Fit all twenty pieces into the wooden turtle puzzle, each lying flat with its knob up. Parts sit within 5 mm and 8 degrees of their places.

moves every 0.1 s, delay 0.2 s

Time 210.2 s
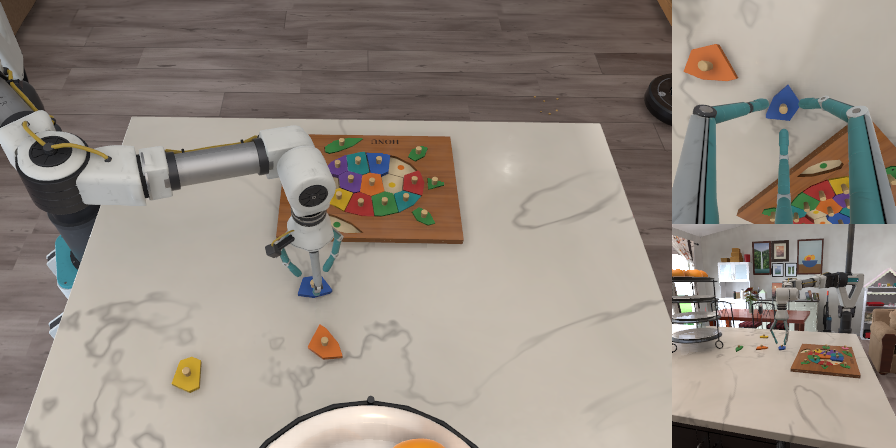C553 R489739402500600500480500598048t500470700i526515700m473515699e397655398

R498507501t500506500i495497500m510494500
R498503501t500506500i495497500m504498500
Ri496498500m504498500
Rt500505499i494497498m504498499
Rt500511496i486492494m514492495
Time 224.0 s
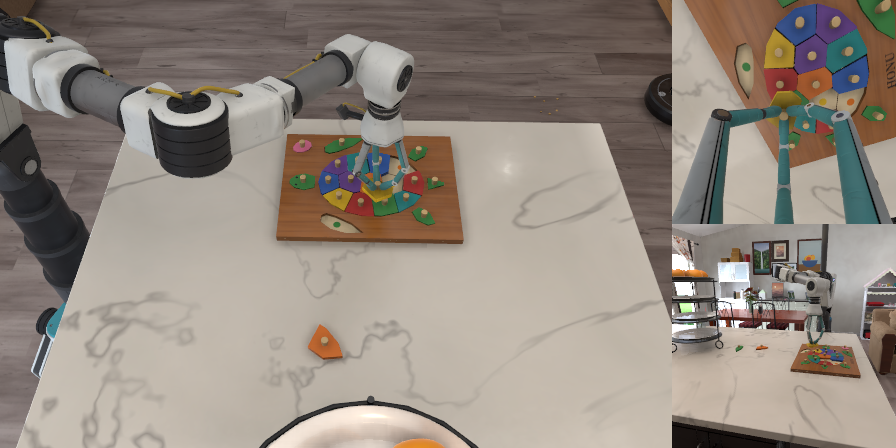C553 R522725451500600499580501559008t500490698i508505699m491505698e449633396

hold
hold
hold
hold
R499498501500496500500
R500498503500490499500
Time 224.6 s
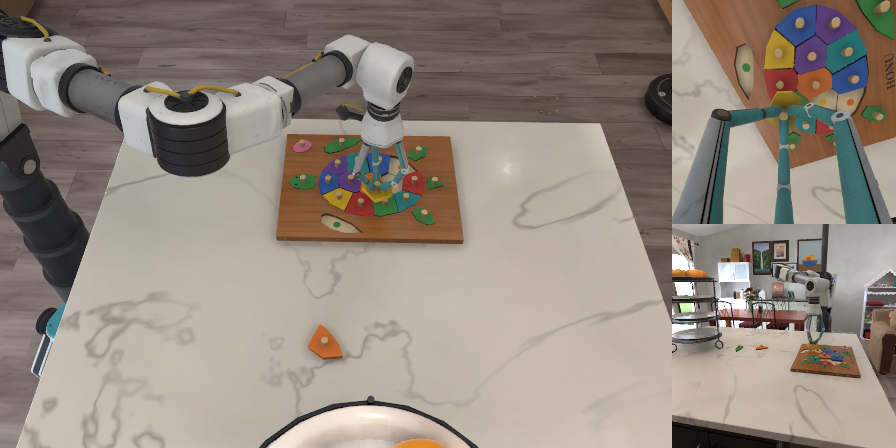C553 R522725451500600500581500559008t500490698i508505699m491505698e449633395

R502498506500479499500i477484488m522487490
R503499509499468498500
R505499511499458498500
R505499513499451497500
R506498514500447497500
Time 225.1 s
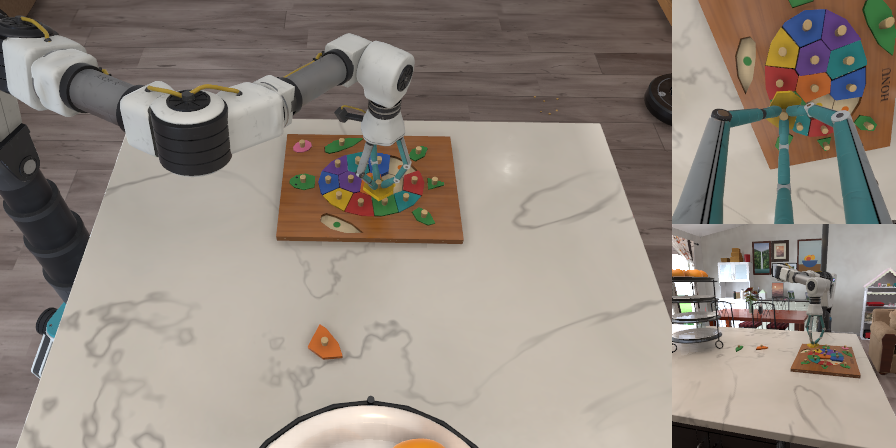C553 R523725453500600500568500573008t500490698i508505699m491505698e450634396

R506498514500445497500
R507498514501444497500
R507499514501443497500
R507499514501443498500e507511510
R507498514502443498500
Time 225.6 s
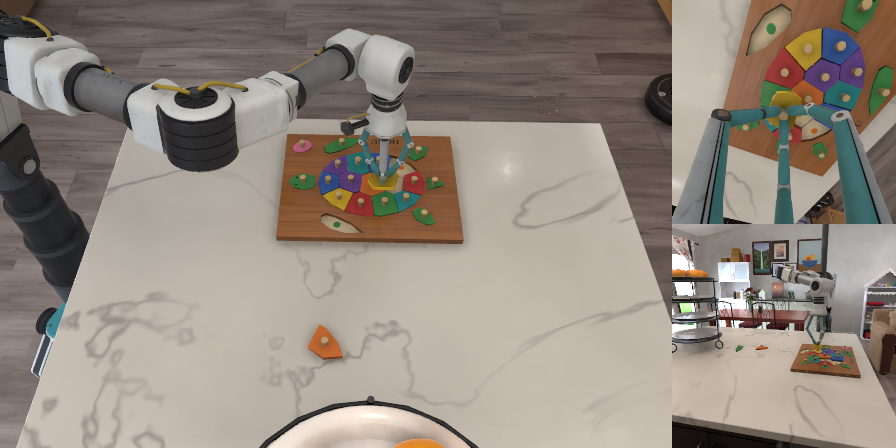C553 R526725458504600501511499599008t500490698i508505699m491505698e452635399

R507498515502444498500
R508499514502444498500
R508504514502445498500
R508510514503447499500
R506519512503454499500
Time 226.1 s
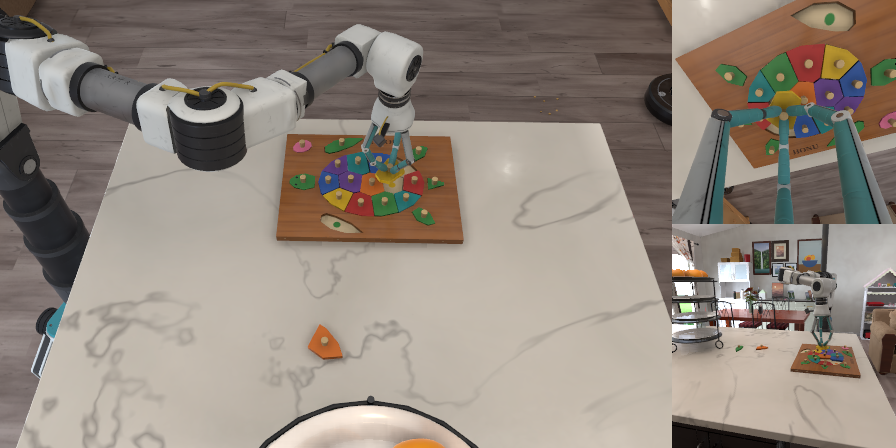C553 R530726464503600507432497573008t500490698i508505699m491505698e454637403

R504525509502463500500
R502525506501475499500
R500521503500486499500
R499513501
R498506500500498500500
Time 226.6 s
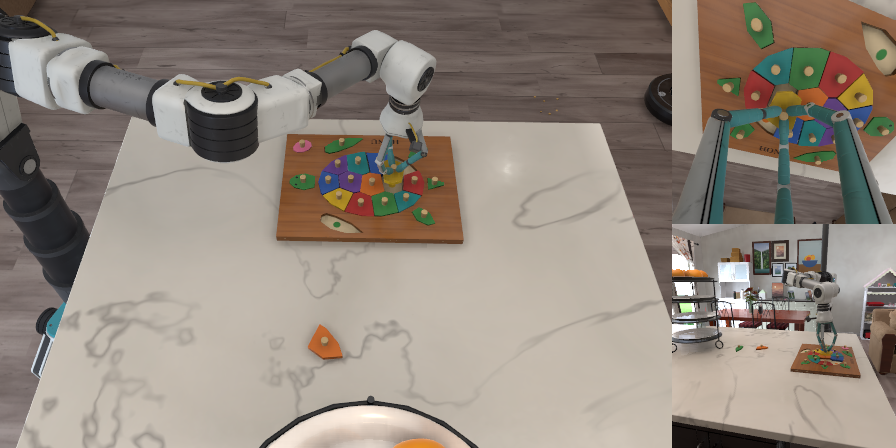C553 R532732469498599510403496524008t500490698i508505699m491505698e458641410

R498501499
hold
hold
hold
R499499499
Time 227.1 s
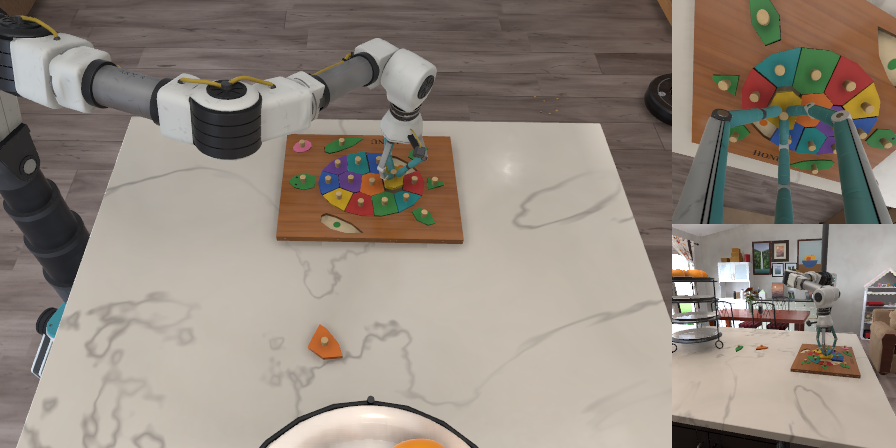C553 R532737470498599510401496516008t500490698i508505699m491505698e459641411

R499502499
R499504499501500500500
R498505499
R498504499
R498502497
R499501496
R499500497498500499500
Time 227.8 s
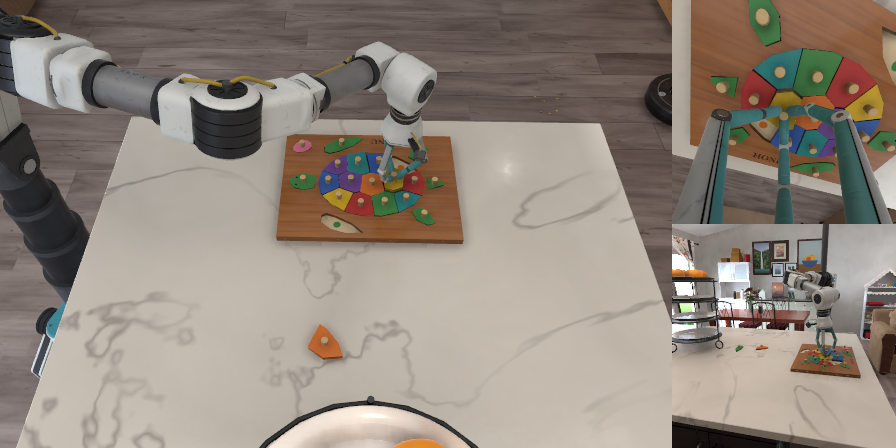C553 R533739469498599511401496516008t500490698i508505699m491505698e459642411

R498501499496500499500
R498502501494500499500
R498503502493500499500
R498503503493500499500
R498503503494500499500
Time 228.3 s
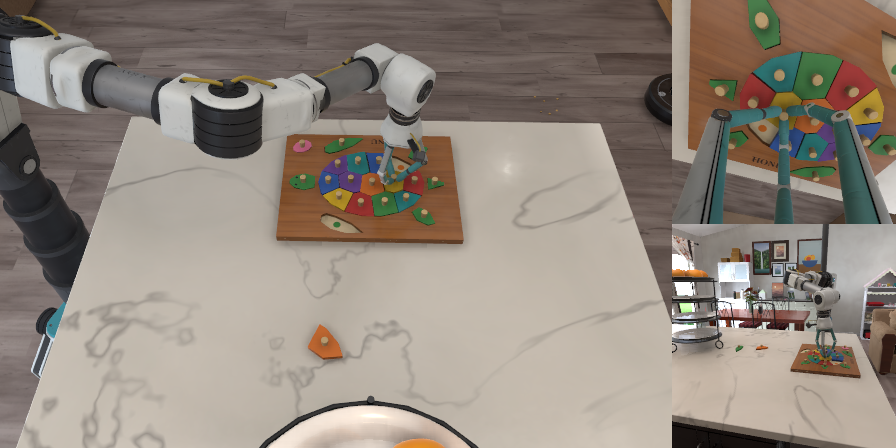C553 R533740469498600509401497516008t500490698i508505699m491505698e459642412

hold
R498501501497500500500
R498499500
hold
hold
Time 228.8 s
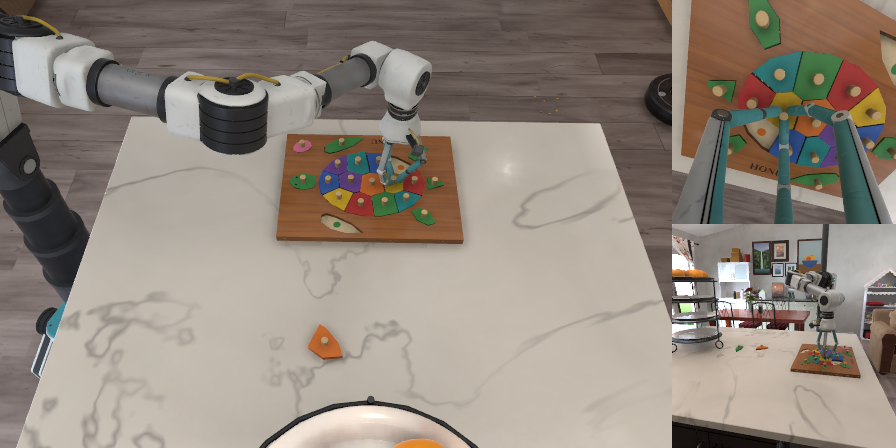C553 R533742469499600501401499516008t500490698i508505699m491505698e460644415

Rt499517493i477485488m520487490
Rt500508497i489492495m510494496
Rt500499500i500500501m500500501
Ri501500500m499501500
Rt500499500i501501500m499501500
R498498499t500499500i501501499m499501499
R498496500t500497500i502501500m498501500
R498490499t500490500i510505500m492505500
R498483499t500485501i514508501m487508501
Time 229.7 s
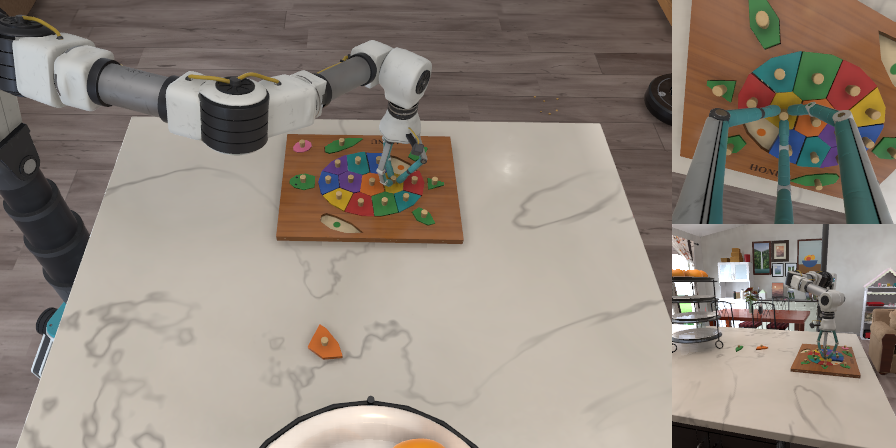C553 R533742469499600500401499516013t500487698i511507699m489507699e461644416

R497481496t500486501i514508500m487508501
R495483491t500491501
R490484478501501500500t500496500m496502500
R484483463500502500500
R477485444500503500500e477483457
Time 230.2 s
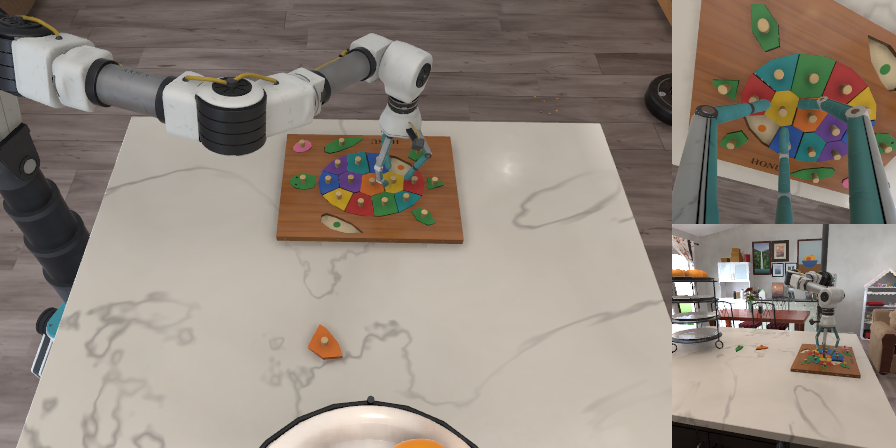C553 R532737468499600500401499516047t500470700i526515699m474515700e460642414

R471489430500504500500
R467494421501505500500
R465497416501505500500
R465498415500505500500
R465498415500505500500e459482458
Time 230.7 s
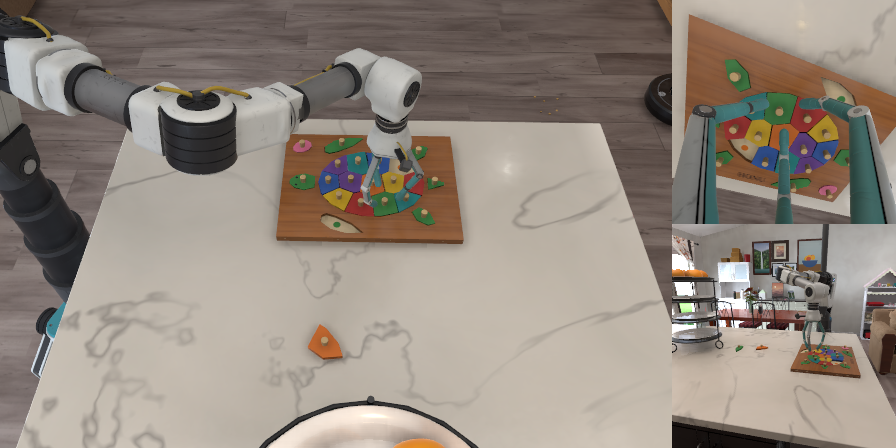C553 R525732447500600500402500520050t500468699i527516699m473516699e450635396

R465498415500506500500e457485461
R465499415500506500500e457490464
R465499415500506500500
R466500416500505500500
R466502417500505500500
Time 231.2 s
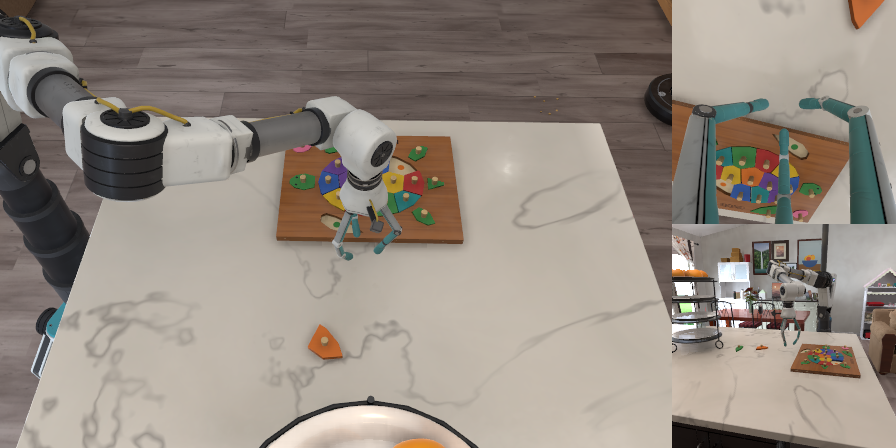C553 R512732413500600500404500528050t500468699i527516699m473516699e431625377

R468506421500505501500
R472511432500504501500
R477514446499503500500
R485514465499502500500
R491512481
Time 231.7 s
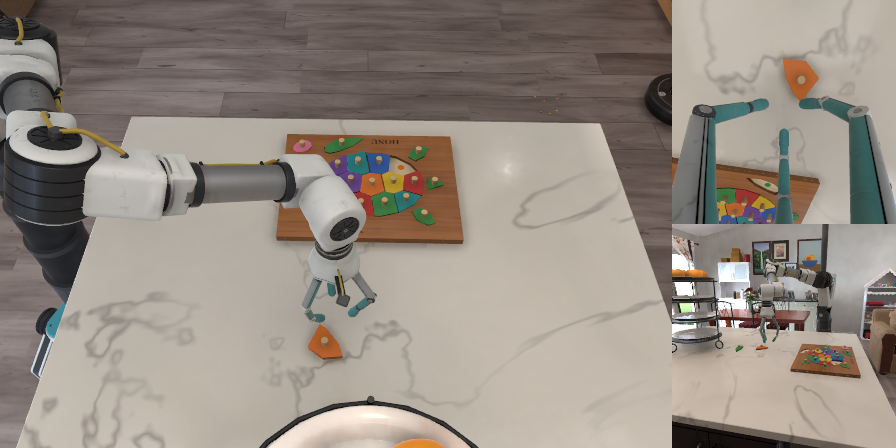C553 R499734380500600501406500534050t500468699i527516699m473516699e415622367

R495507492
R498503498
hold
hold
hold
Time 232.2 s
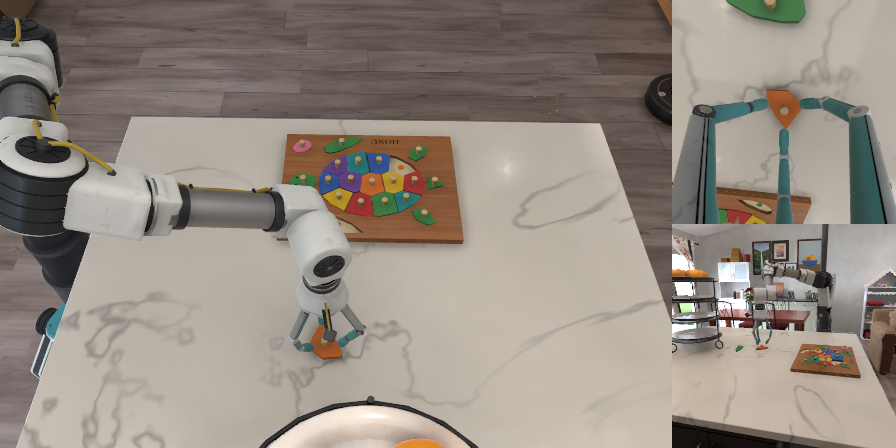C553 R496739370500600500407500536050t500468699i527516699m473516699e411624365

hold
hold
R499499503
R500499504
hold
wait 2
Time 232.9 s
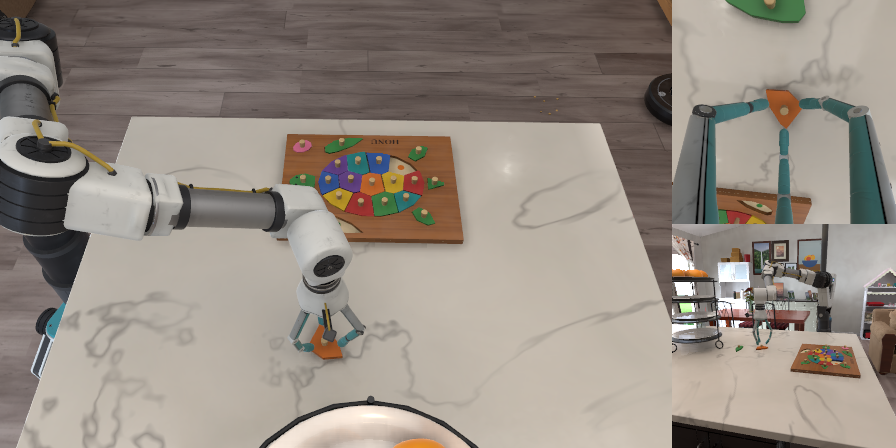C553 R496739370500600500407500536050t500468699i527516699m473516699e412624365

hold
R499504502t500504500i497498500m503498500
R499509502t500510500i492495500m508495500
R499512502t500512500i490494500m510494500
R499511502t500512500i490494500m510494500
R499507502t500512500i490494500m510494500
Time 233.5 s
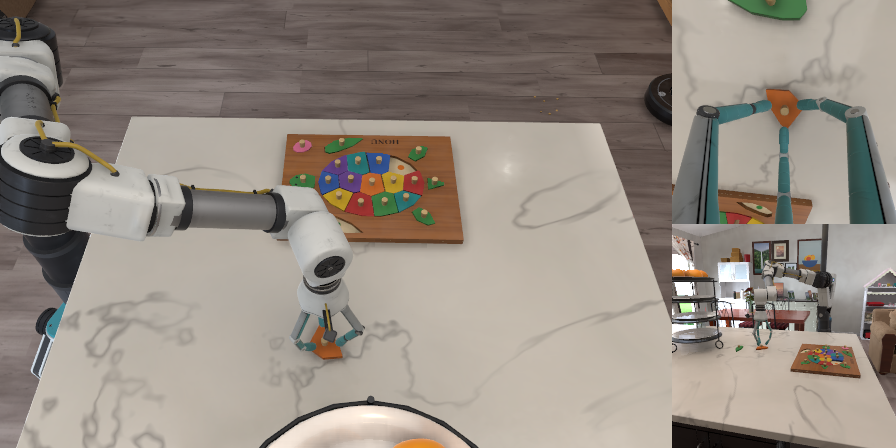C553 R496741371500600500407500536037t500475699i522513699m478513699e412624365

Rt500503499i496498499m504498499
Rt500512496i484491494m516491494
Rt500502500i497499500m503499500
Rt500507498i492495497m508495497
R499498502t500517493i479487490m521487490
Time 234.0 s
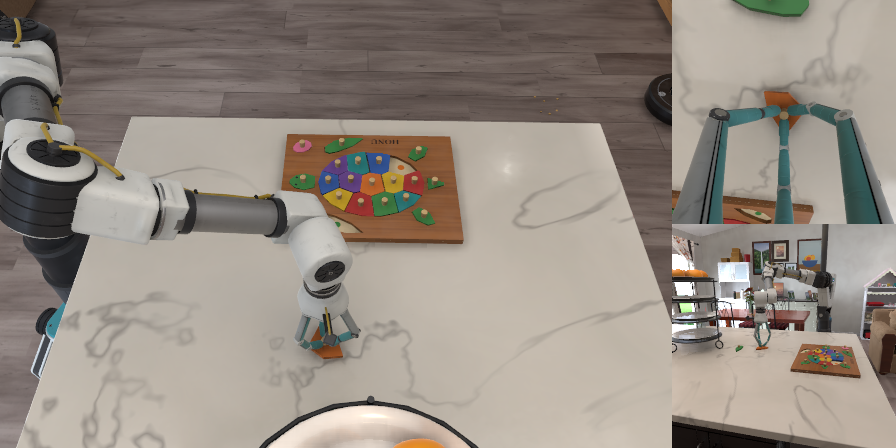C553 R496743371500600500407500536009t500489698i510506698m491506698e413626365

R499491502t500528487i466480481m534480481
R500482503t500525488i468481482m533481482
R503470510t500525489i466480481m534480481
R507464520500499500500t500525489m534479480
R513467537501497501500
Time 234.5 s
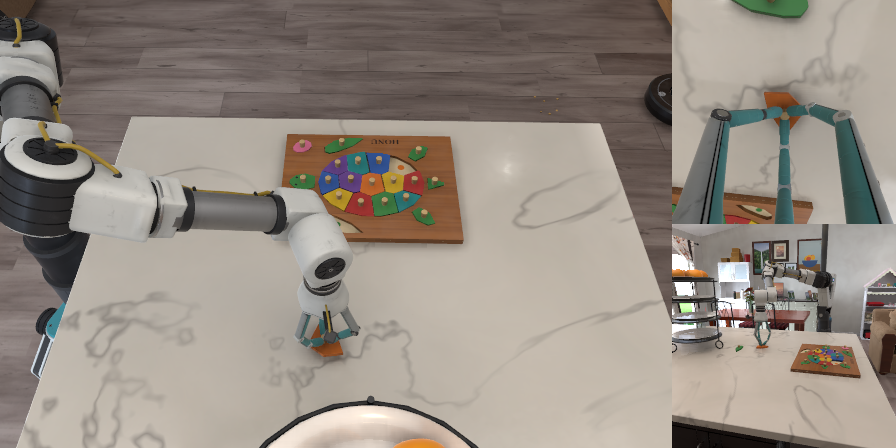C553 R496741371500600500407500536007t500491697i509506698m491506698e413625365

R519476553501496502500
R525486567501495502500e537508519
R528493575501494502500
R530497579501494502500
R530498580501494502500
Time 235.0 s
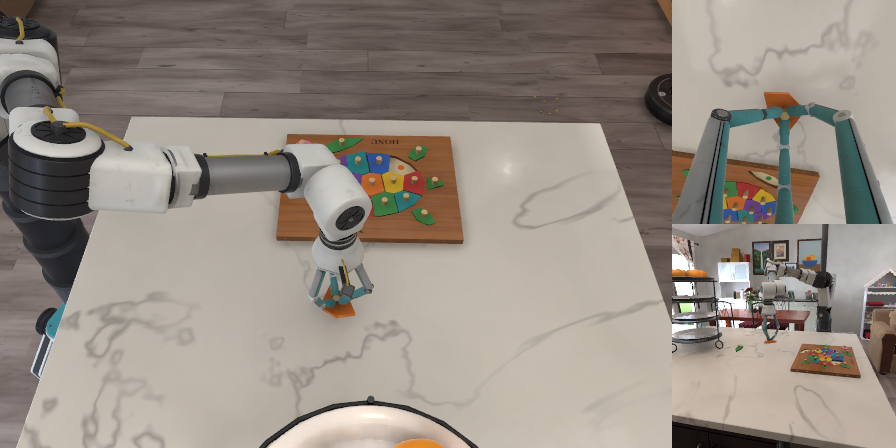C553 R502731388499600501405498532007t500491697i509506698m491506698e417621368

R530499581501494502500
R530499581501494501500
R530499581501494501500i465481481m535479480
R530498581501494501500
R530498581501494501500
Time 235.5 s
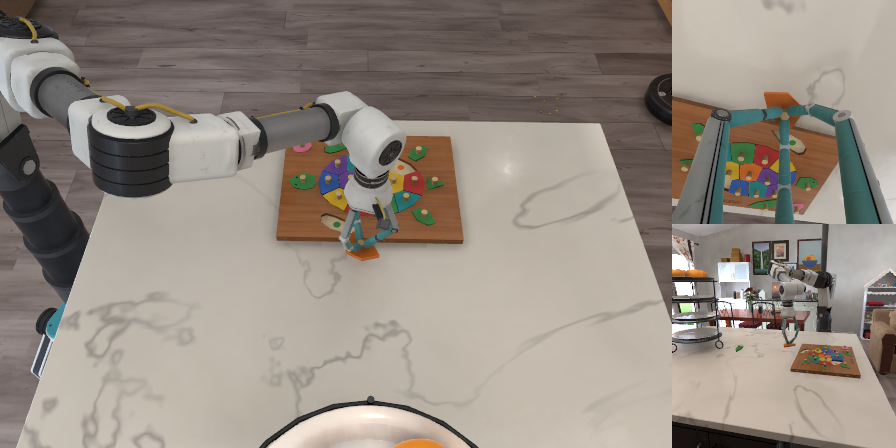C553 R513730417496600502403495524007t500491697i509506698m491506698e435626380

R530498581501493501500
R530499580501493501500
R529499580501494502500
R528502579501494502500
R527505576501494501500
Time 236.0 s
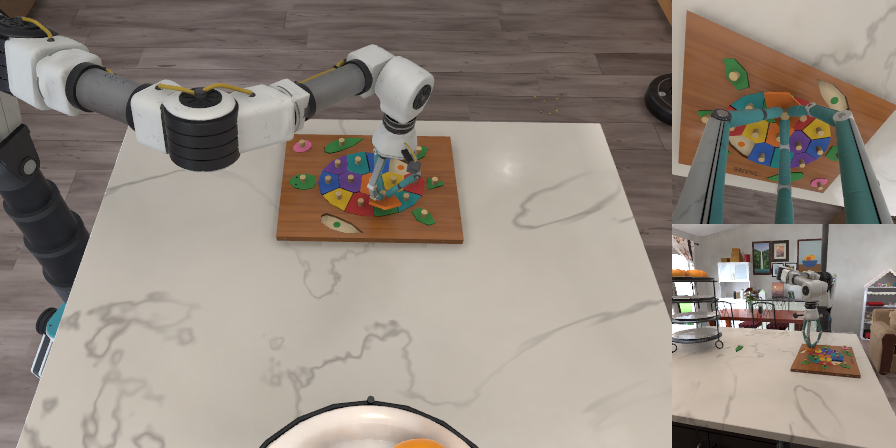C553 R527730452493600502401493515007t500491697i509506698m491506698e453635400

R523510565501495501500
R517512551501496500500
R510512533t500524490i465481480
R505510518e507510531
R501506507
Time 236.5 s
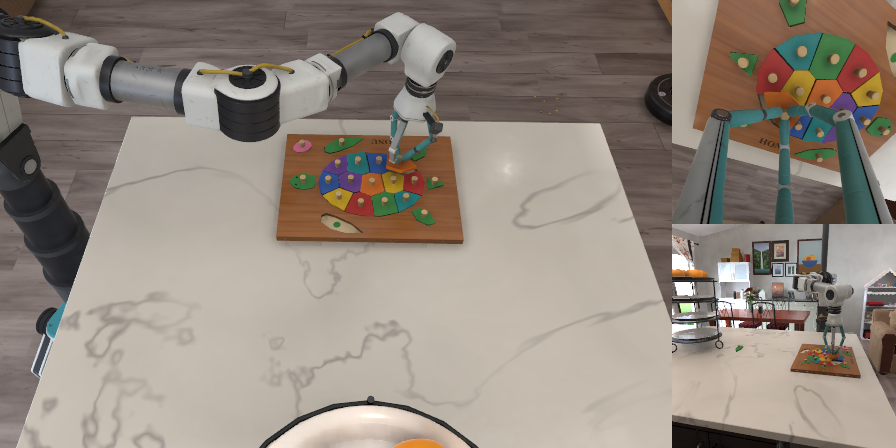C553 R537734479490599503401490507007t500491697i509506698m491506698e464648427

hold
hold
hold
R498498499500500500500
hold
hold
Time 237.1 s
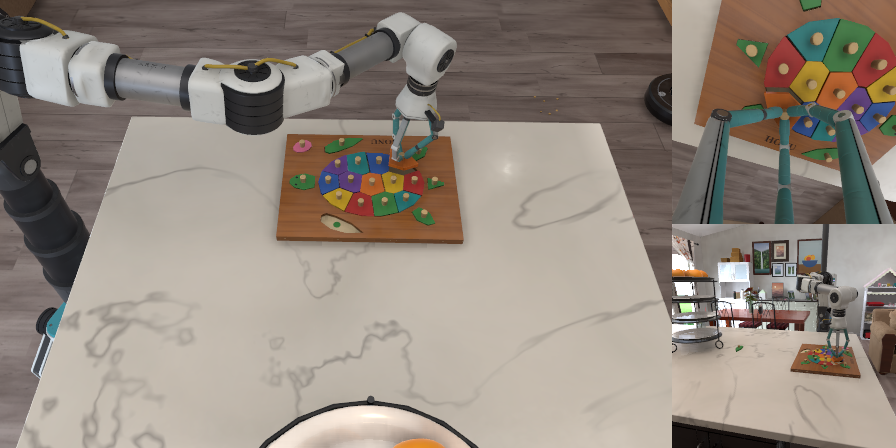C553 R538736483491600503401490507007t500491697i509506698m491506698e465650433

hold
R498500499500500501500
R498502498500500503500
R498504498501500504500
R498505498501500504500
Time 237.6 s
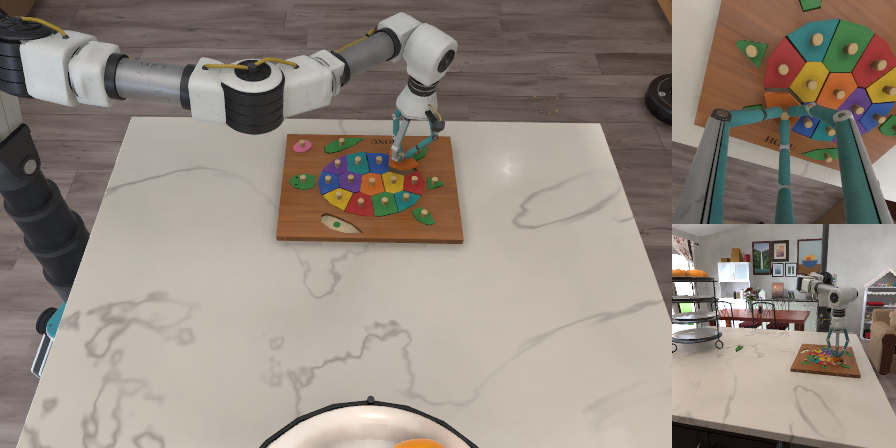C553 R538736483490599503401490507007t500491697i509506698m491506698e465650433

R497505498501500503500
R498504498t500523491i464481480m536479479
R500502498
R501500498
R500500499499500498500
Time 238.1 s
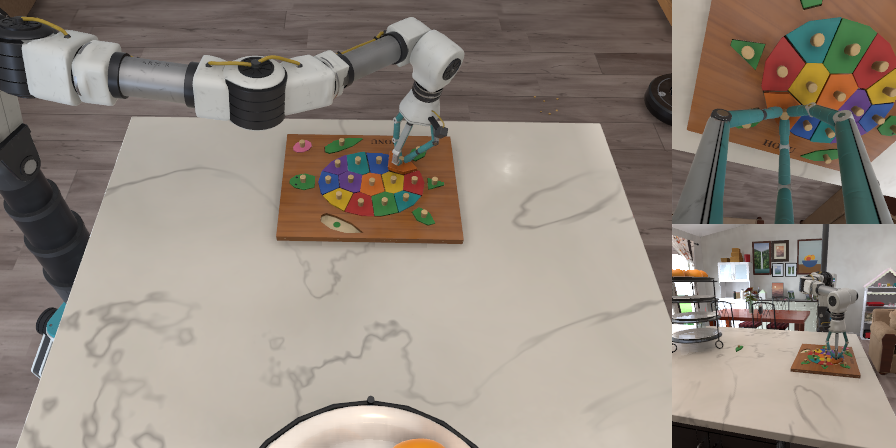C553 R538739482485599504401485507007t500491697i509506698m491506698e466651437

R498500499498500496500
R496502499498500494500
R495503500498500493500
R494504501499500493500
R495503500499500494500
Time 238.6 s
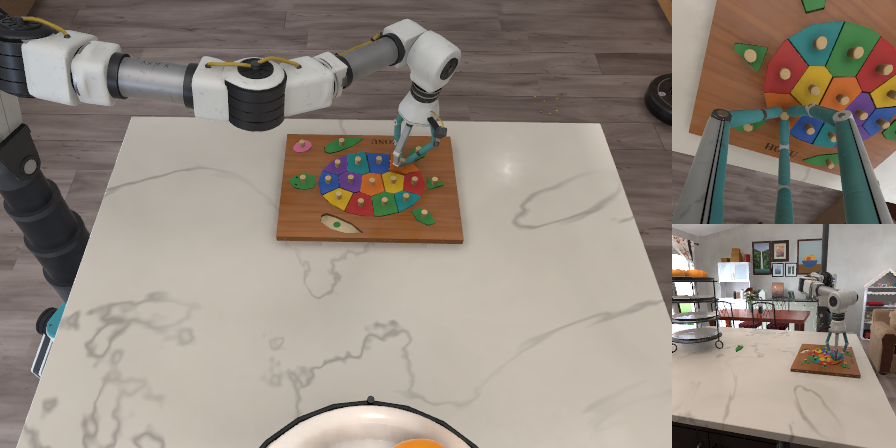C553 R539740482488599503401488507007t500491697i508506698m491506698e465651436

R495502500
R497500500
hold
hold
Rt500514495i478489490m523487489
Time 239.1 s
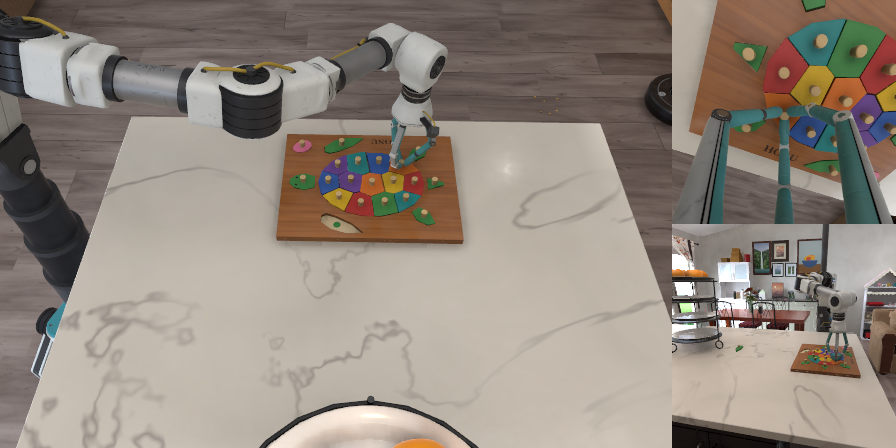C553 R538741482495600501400495507007t500491697i508506698m491506698e465650431

R498498500t500502499i496498499m504498499
Rt500499500i501500500m499500500
Rt500499500i501501500m499501500
Rt500498500i501501500m499501500
R497497499t500498500i501501500m498501500
R497491499t500491500i507504500m492504500
R498484499t500485502i513507501m487507501
R497481496500501500500t500484502i514507501m486507501
R496482491500503500500m491505501
R492483477500508500500t500495500
